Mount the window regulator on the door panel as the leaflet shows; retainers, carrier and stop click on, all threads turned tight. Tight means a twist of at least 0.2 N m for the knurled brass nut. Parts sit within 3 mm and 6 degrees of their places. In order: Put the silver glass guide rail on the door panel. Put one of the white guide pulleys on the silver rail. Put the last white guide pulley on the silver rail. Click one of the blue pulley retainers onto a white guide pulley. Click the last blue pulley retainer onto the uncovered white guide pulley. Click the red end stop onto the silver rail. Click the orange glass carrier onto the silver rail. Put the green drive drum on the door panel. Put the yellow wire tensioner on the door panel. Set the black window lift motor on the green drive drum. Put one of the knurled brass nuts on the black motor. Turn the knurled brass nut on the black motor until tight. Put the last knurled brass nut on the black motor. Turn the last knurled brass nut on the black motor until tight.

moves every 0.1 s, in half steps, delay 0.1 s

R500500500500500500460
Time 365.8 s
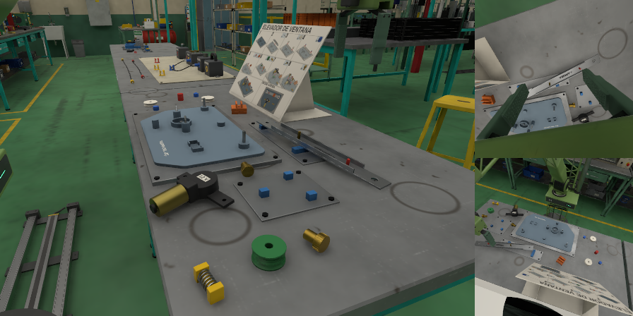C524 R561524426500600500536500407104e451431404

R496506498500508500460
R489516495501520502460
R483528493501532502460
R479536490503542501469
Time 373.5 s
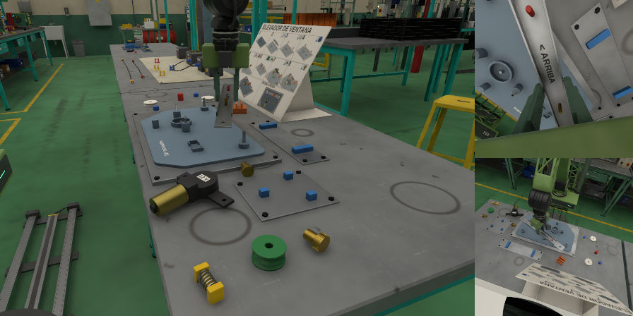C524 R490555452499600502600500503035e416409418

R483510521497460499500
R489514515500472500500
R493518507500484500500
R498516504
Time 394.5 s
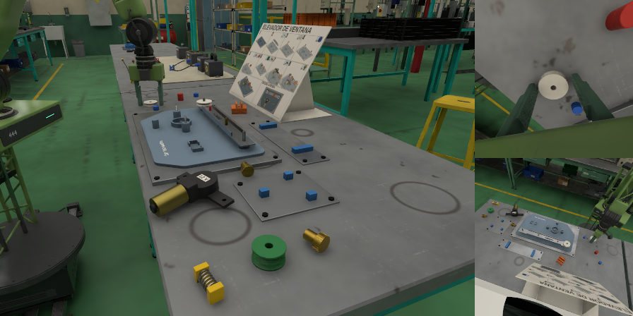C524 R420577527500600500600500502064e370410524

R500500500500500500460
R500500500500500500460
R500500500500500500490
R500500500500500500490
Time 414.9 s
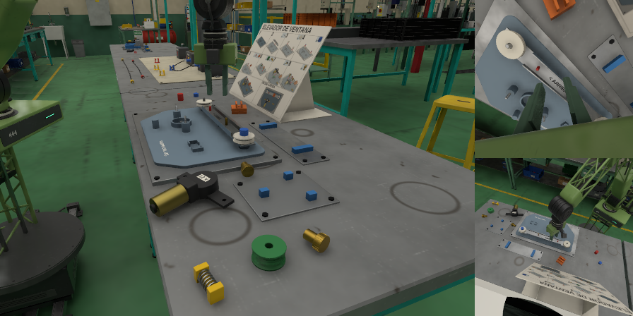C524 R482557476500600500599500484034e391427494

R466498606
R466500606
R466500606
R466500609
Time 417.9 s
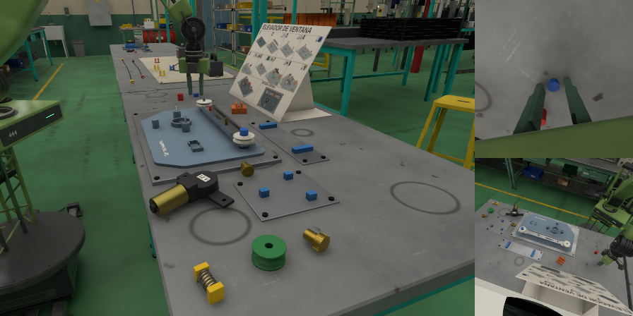C524 R456577558499600500599501485034e387424542

hold
R500500500500500500466
hold
hold
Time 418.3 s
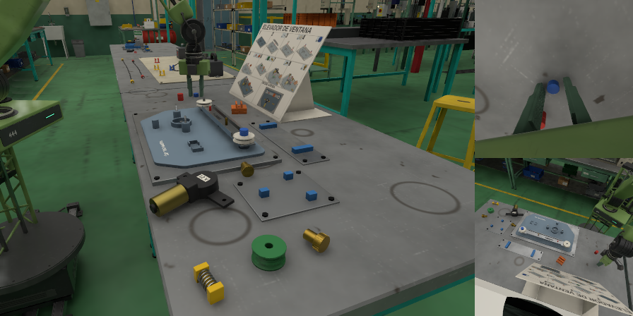C524 R457579558500600500599500485032e387424543

hold
hold
hold
hold
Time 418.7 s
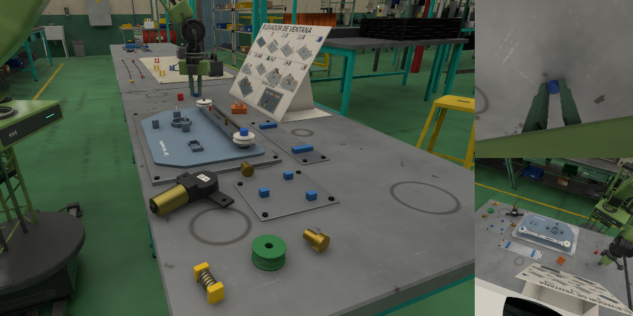C524 R457579558500600500599500485019e388424543

hold
R500482500
R500462500
R498444501
R500438500
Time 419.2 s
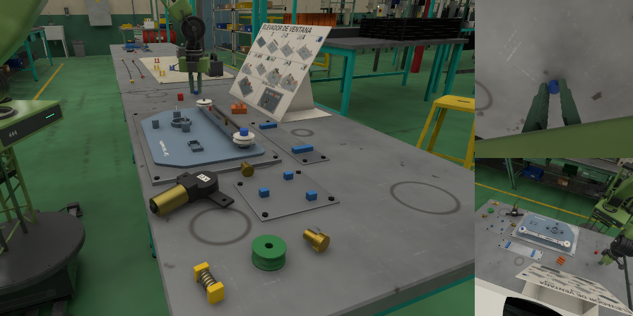C524 R457575558500600500599500485019e385422542

R501436494
R503438486
R508450465
R513464445
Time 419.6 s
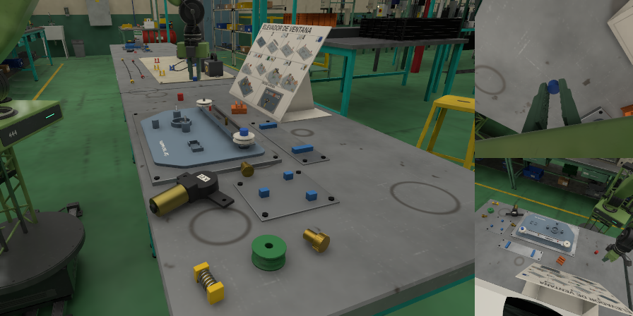C524 R457561557500600500599500485019e377416540

R517482423
R520494406
R523500396
R525500395
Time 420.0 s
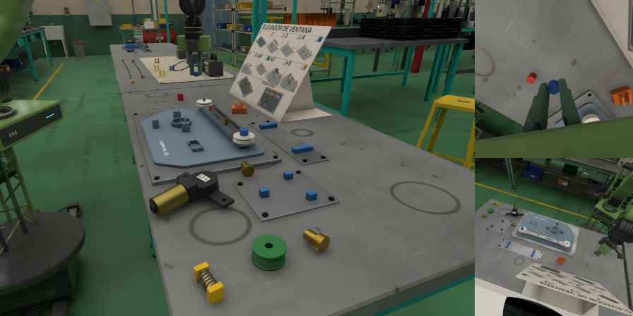C524 R460556541499600500599501485019e376414530

R525500395
R523500396
R523500396
R523500399
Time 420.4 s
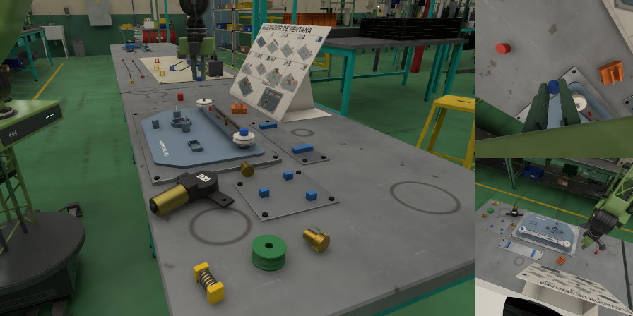C524 R465556521499600501599501485019e380416518

R521506410
R518512427
R512518450
R507520471
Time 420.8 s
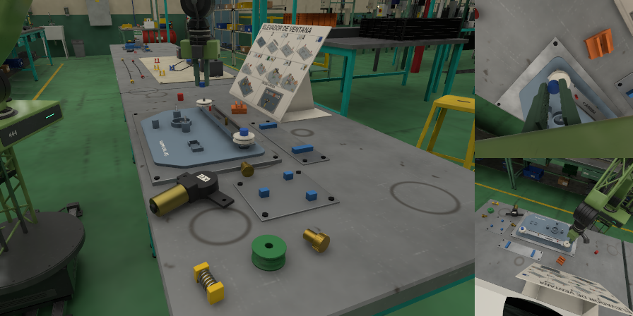C524 R470557499499600501599501485019e383419507

R502516489
R501510497
R500506500
hold
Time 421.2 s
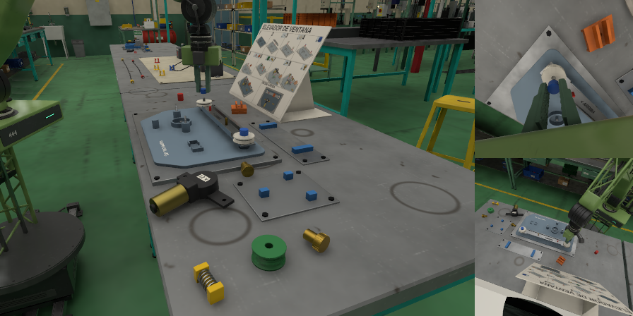C524 R471561495500600500599500485019e385420505

hold
hold
R500504500
R500510500
R500512500
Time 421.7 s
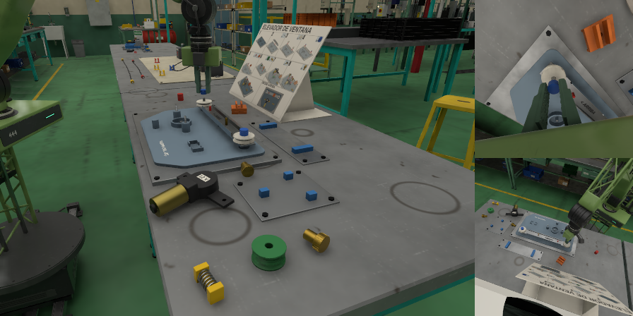C524 R471561495500600500599500485019e386421505

R500512500
R500510500
R500508500
R498506501
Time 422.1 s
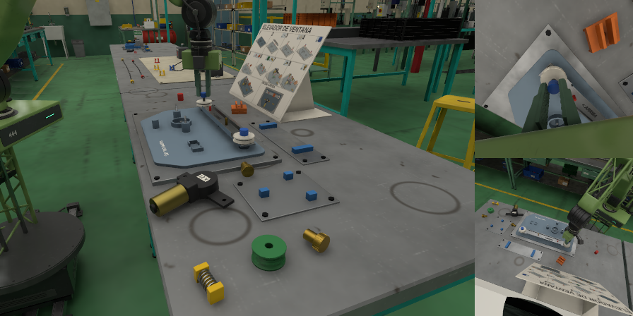C524 R471563495499600500599501485019e387422505

R500506500
R500504500
hold
hold
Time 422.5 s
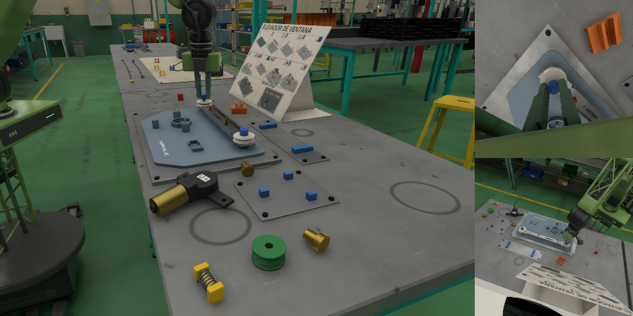C524 R471565495500600500599500485019e387422505

R499504498
R499510498
R499514498
R499516498
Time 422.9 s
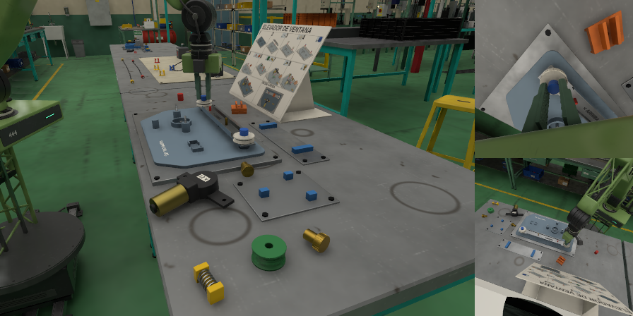C524 R471566495500600500599500485019e388423505

R499518498
R499524498
R499528498
R499530498
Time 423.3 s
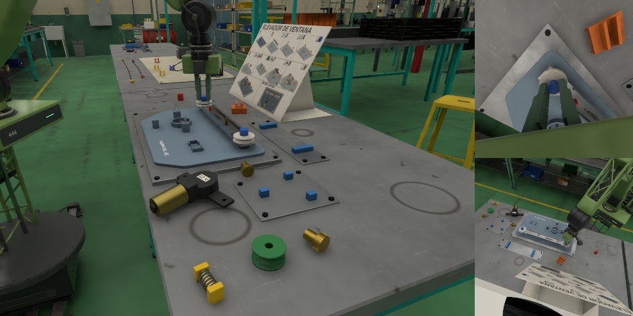C524 R471567495500600500599500485019e388423505

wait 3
R499524498
R499520498
R499514498
R499506498
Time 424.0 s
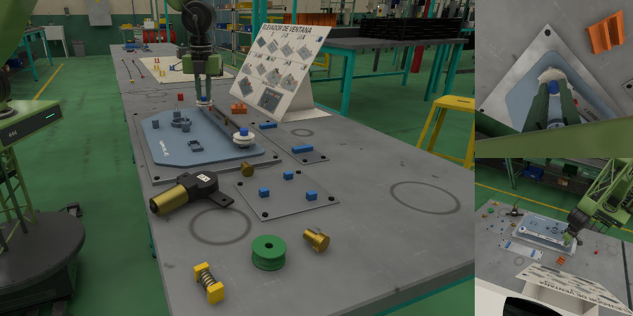C524 R471567495500600500599500485019e388423505

R499500498
R499496498
hold
hold
R499496498500500500510
R499496498500500500509
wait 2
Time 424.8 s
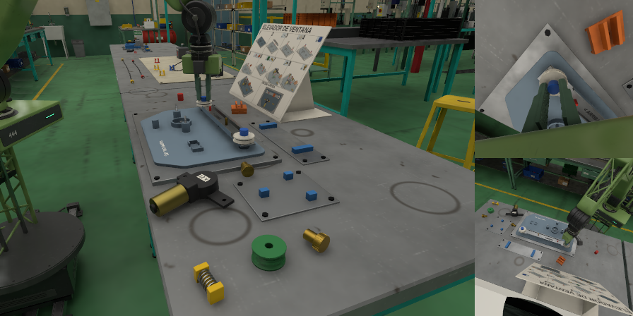C524 R471567495500600500599500485019e388423505

hold
hold
hold
hold
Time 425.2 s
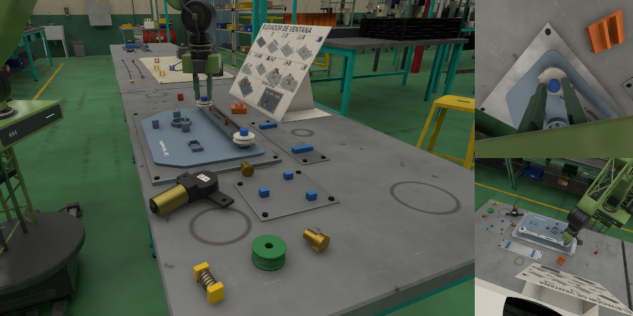C524 R471566495500600500599500485028e388423505

R498484501
R498468504
R491460516
R483466531500500500508
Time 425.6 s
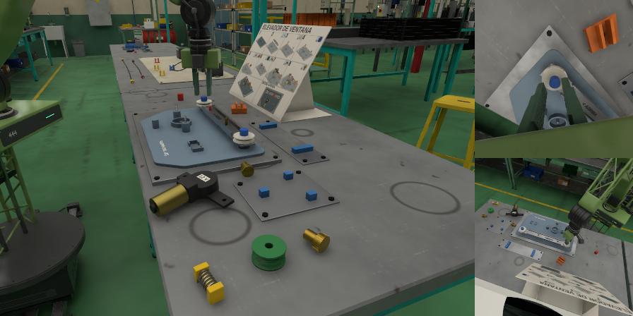C524 R470561495500600500599500485028e386421505

R470474552
R462482568
R455494579
R453498586
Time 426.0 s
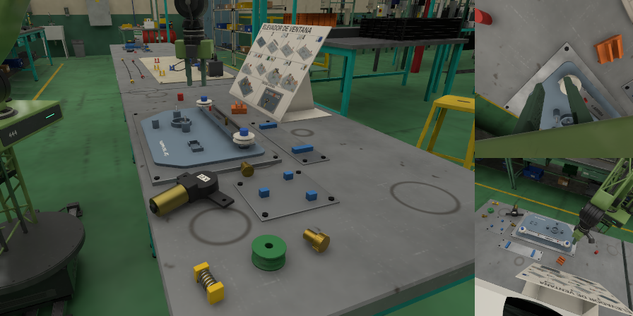C524 R464557508500600500599500485036e379416511

R450500590
R450500590
R449500588
R451502585
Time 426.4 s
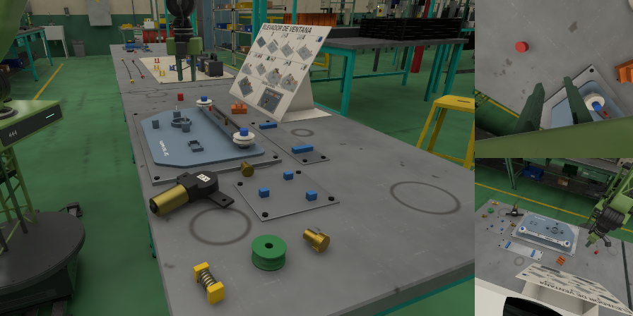C524 R453556527500600500599500485036e373411522

R457510576
R464518561
R478532542
R485540525
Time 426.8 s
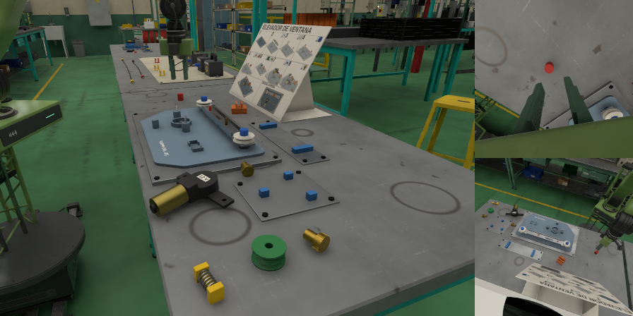C524 R444559542500600500599500485036e368409531

R495540511
R498534501
R500520500
R500508500
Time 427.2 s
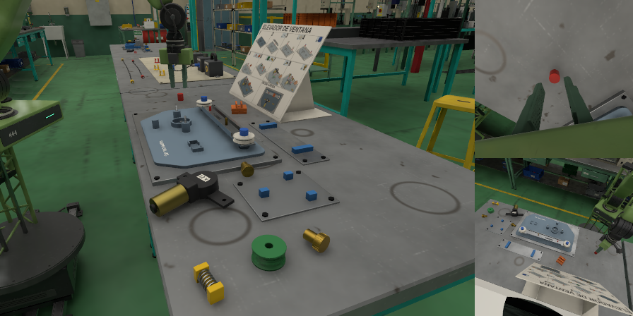C524 R443567544500600500599500485036e373412533

hold
hold
R502510499
R503520501
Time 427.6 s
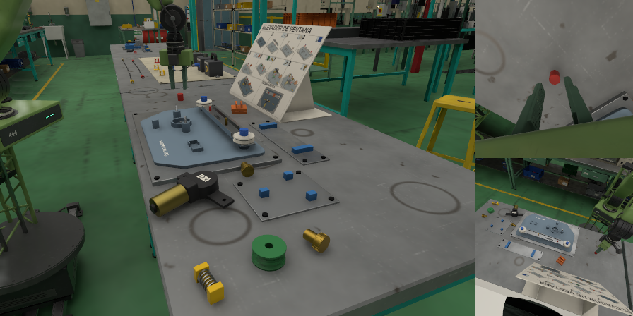C524 R443568544500600500599500485036e374412533

R503530501
R501532502
R500528500
R500522500
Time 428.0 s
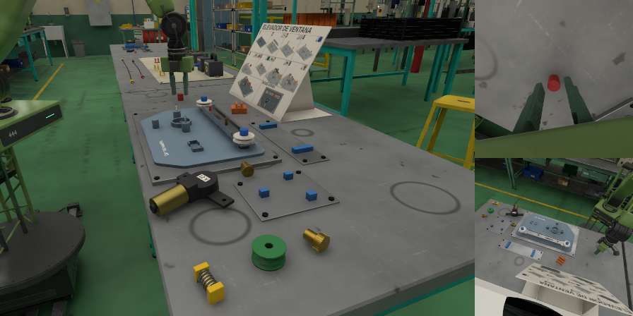C524 R443573545500600500599500485036e378415534

R499512498
R500504500
hold
R500500500500500500464
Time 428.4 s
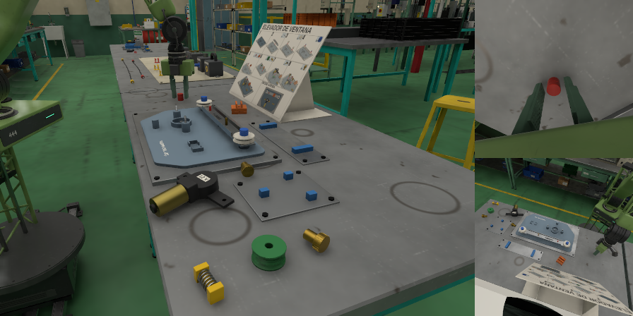C524 R443576545500600500599500485036e380417534

hold
R500500500
hold
hold
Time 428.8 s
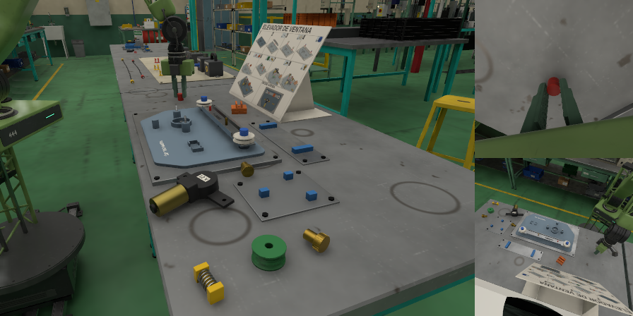C524 R443576544500600500599500485021e380417534

hold
hold
hold
R500482500
R500462500
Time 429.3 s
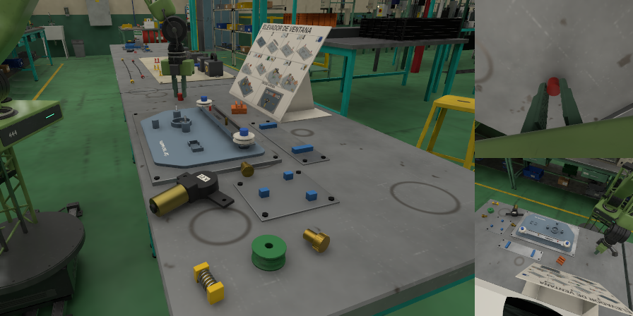C524 R443576545500600500599500485020e380417534

R498444501
R502438499
R504434495500502500500
R505438487500506500500
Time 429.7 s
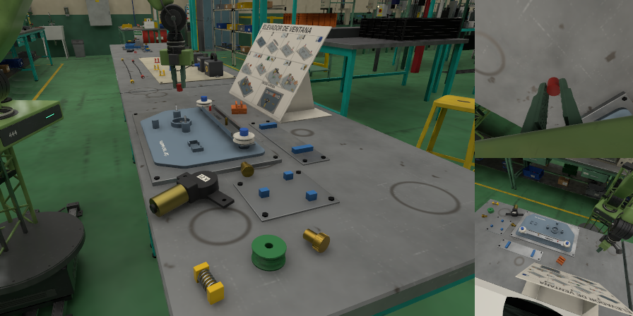C524 R443566545500600500599500485020e373412533

R516452470500516500500
R528466449500524500500
R538484428500532500500
R543494414500540500500
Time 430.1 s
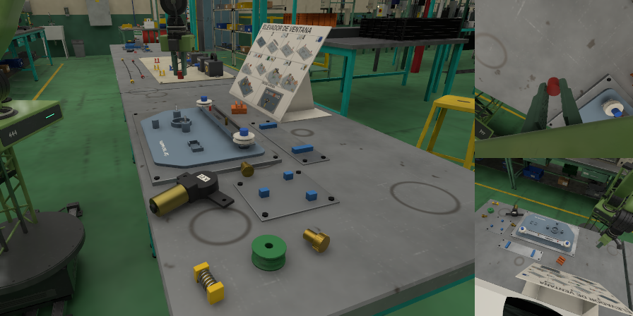C524 R447555538500600500597500474020e367408528

R547500407500544500500
R551500404498544501500
R551500404497544499500
R549500405499544498500
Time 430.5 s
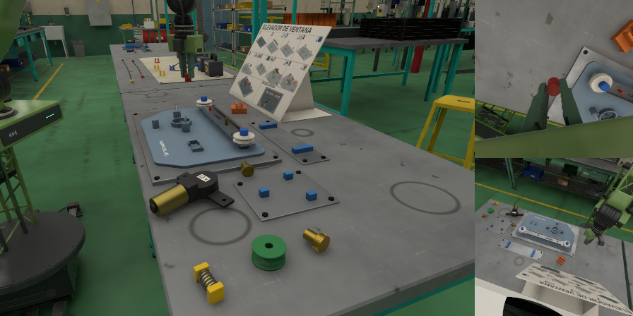C524 R455554521500600501586501449020e373411518

R549500405500544500500
R549500405500544500500
R548504408499542498500
R545504413499540498500
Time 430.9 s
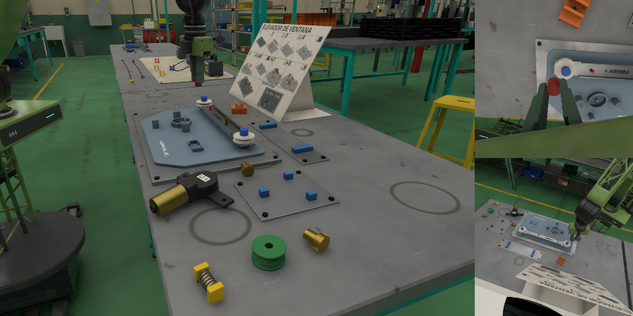C524 R468554498499600501561501420020e380416507

R538512428500534500500
R529522446500524500500
R516528470499514498500
R508528487499506498500
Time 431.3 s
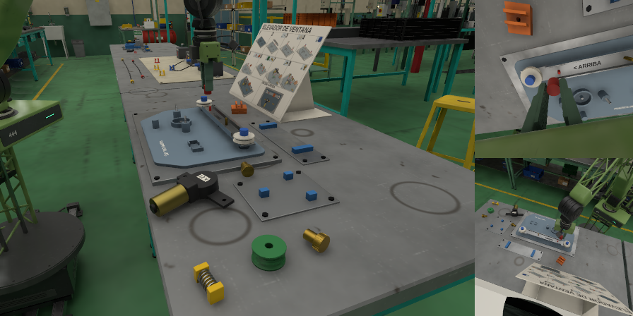C524 R475556483500600501540501408020e386422498

R502520496
R501512497
hold
R500502500
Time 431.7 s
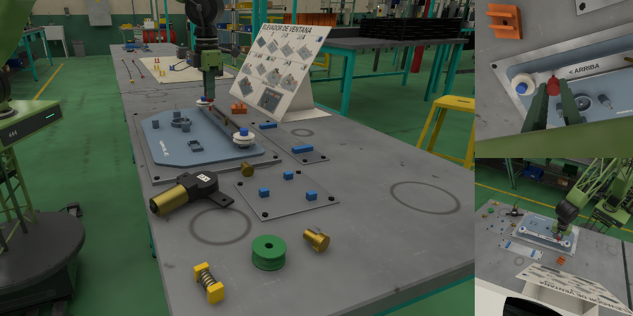C524 R477561480500600500536500407020e389424497

hold
hold
R498504501
R498510501
R498512501
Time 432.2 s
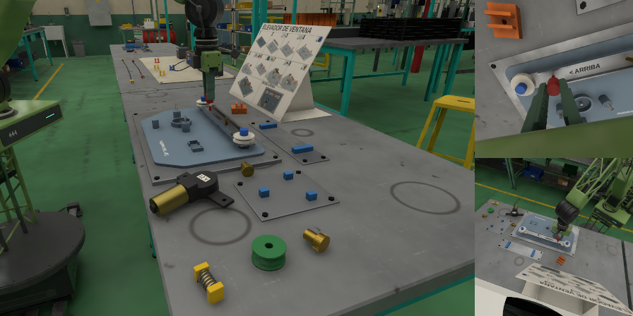C524 R476562480500600500536500407020e389425496

R498510501
R498508501
R500508500
R500508500
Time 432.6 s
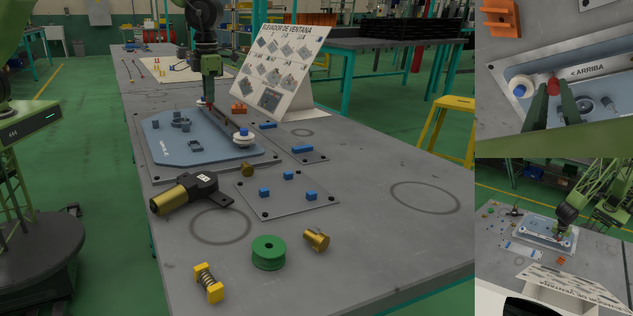C524 R476564480500600500536500407020e390425496

R500508500
hold
hold
hold
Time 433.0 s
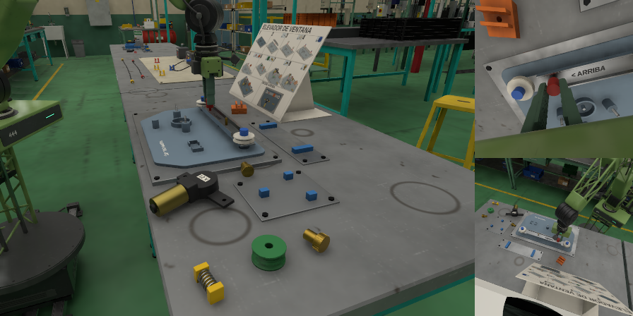C524 R476565480500600500536500407020e390426496

R500506500
R500512500
R500516500
R500518500
R500518500
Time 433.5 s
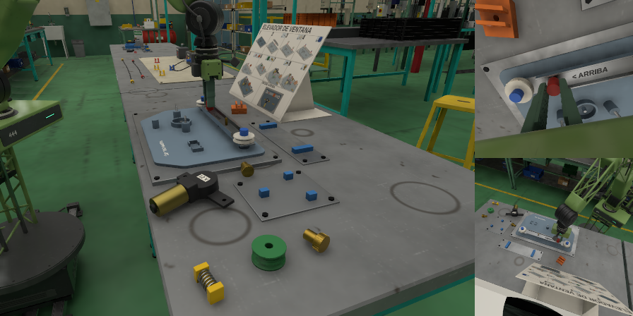C524 R476568480500600500536500407020e392427496

R500522500
R500528500
R498530501
hold
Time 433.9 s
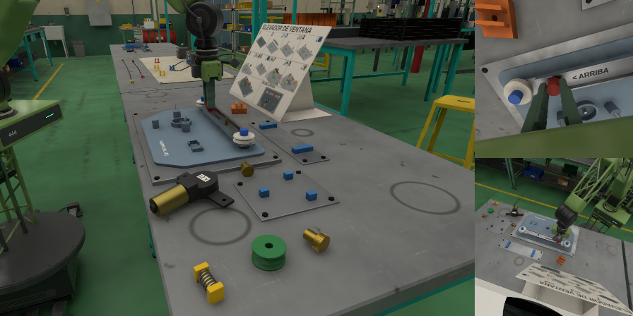C524 R477568480501600500536500407020e392427496

hold
R498526501
R498520501
R498514501
R498506501
R498502501
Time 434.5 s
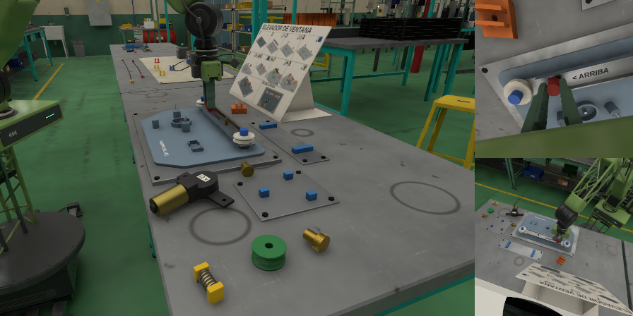C524 R477568480501600500536500407020e392427496

R498498501
R498496501
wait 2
R498496501501500502510
hold
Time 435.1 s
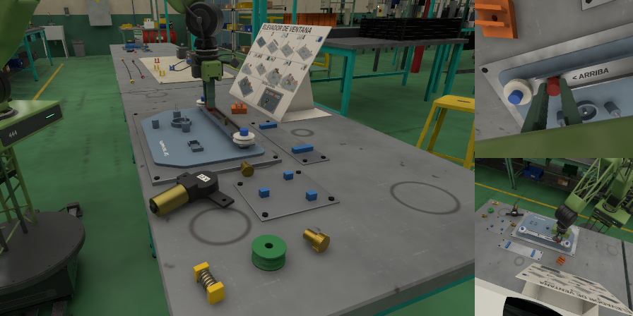C524 R477568480501600500536500407020e392427496

hold
R500500500
hold
hold
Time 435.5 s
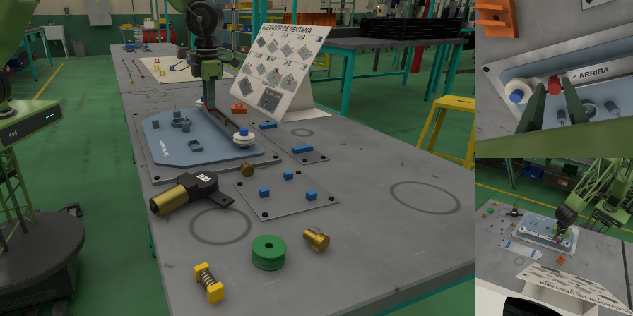C524 R476568480500600501536500407031e392427496

R500482500
R500464500
R503456505500494500500
R510460510500484500505
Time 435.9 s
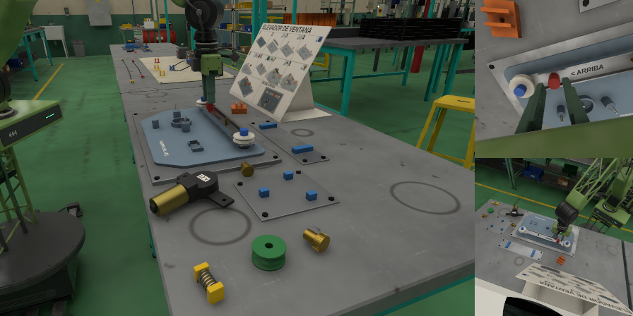C524 R476562480500600501537501407031e390425496

R518470519498472501500
R524480525500462500500
R529494531500456500500
R530498533500452500500
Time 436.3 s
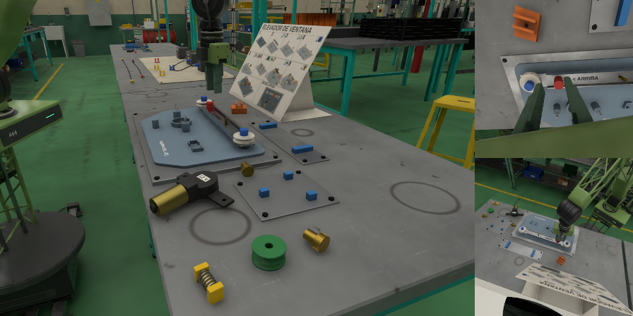C524 R481557485500600500557500418036e389424499

R531500534500448500500
R531502534500448500500
R532500536499448498500
R532500536499448498500
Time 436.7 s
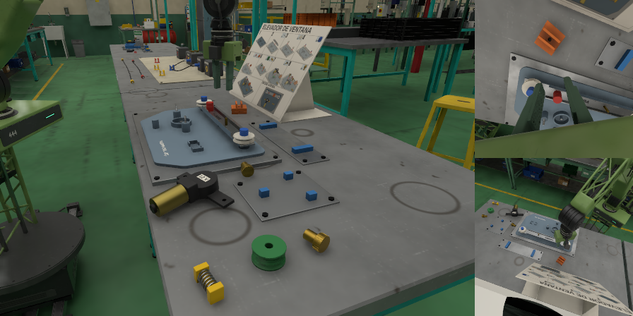C524 R486557491499600500581500442036e393427503

R531500534500450500500
R531502534500450500500
R529506531500452500500
R527510528500456500500
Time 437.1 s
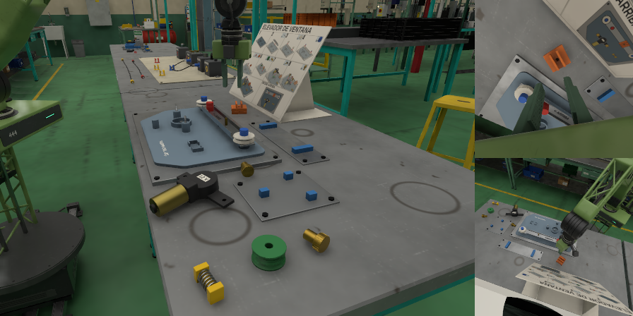C524 R494557500500600499598500482036e397430508

R520522522500468500500
R515532514502478499500
R507536507502488499500
R501534502
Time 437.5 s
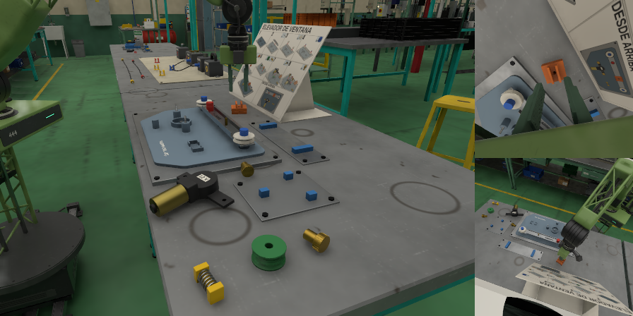C524 R498561504500600500600500503036e401435510

R500522500
hold
hold
hold
R501510502
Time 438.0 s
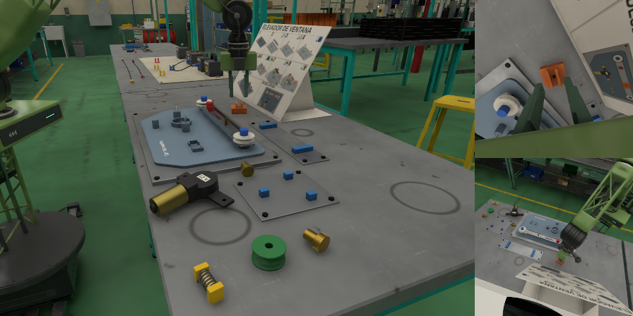C524 R498566504500600500600500505036e403437510

R501520502
R503530501
R500530500
R500528500
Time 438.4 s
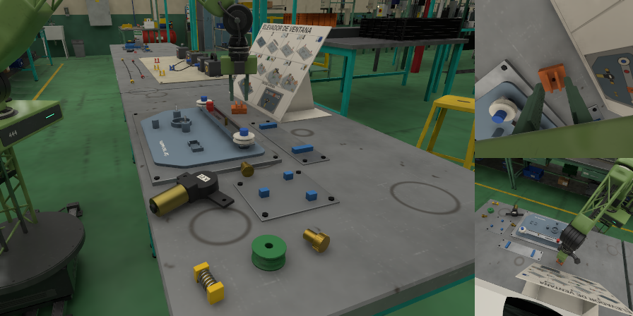C524 R499570504500600500600500505036e405438510

R500522500
R500512500
hold
R500502500500500500464
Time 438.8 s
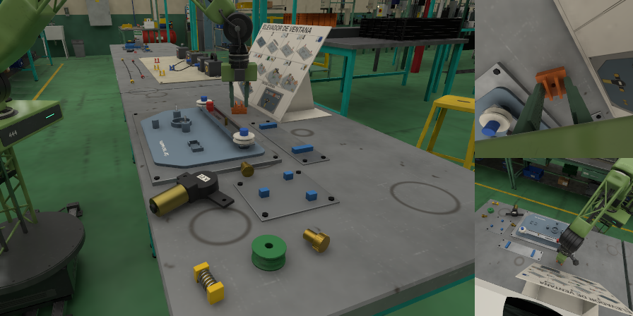C524 R499574504500600500600500505036e407440510

R500502500
hold
hold
hold
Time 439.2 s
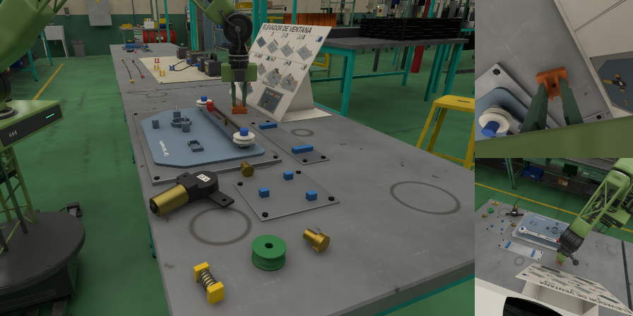C524 R499574504500600500600500505021e407441510

hold
hold
hold
R500482500
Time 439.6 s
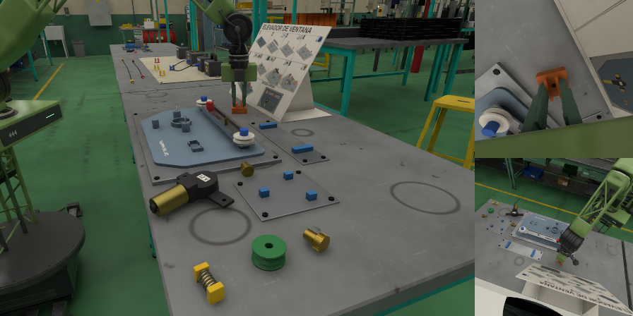C524 R499574504500600500600500505021e407441510

R500462500
R500444500
R499438498
R499434496500502500500
